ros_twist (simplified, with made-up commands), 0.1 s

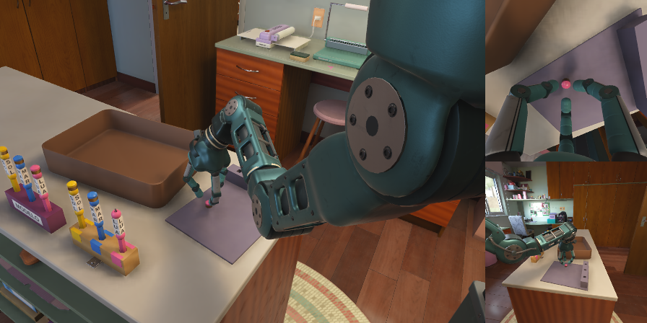R 394 -401 47, 0 -1 -100, -99 -15 0, 29, tips 0 -23 152, 19 11 152, -20 12 153. Base. Camera 158 244 614, 20 -80 -56, -96 -28 6

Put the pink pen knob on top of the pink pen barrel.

twist: {linear: {x: 0.001, y: 0.000, z: -0.050}, angular: {x: 0.00, y: 0.00, z: -0.04}}
gripper: {position: 0.019}
thumb: {thumb_x: 0.000, thumb_y: 0.000, thumb_z: 0.000}
index: {index_x: 0.000, index_y: 0.000, index_z: 0.000}
middle: {middle_x: 0.000, middle_y: 0.000, middle_z: 0.000}
cmd_vel: {linear: {x: 0.000, y: 0.000}, angular: {z: 0.00}}
